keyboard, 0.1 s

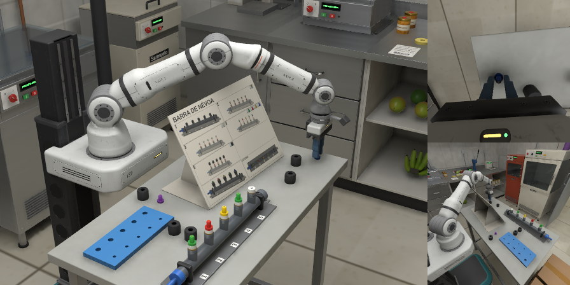R 349 964 1792, -1 100 0, -53 0 -85, 23. Camera 987, 0 46 89, 100 1 0

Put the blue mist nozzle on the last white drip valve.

-
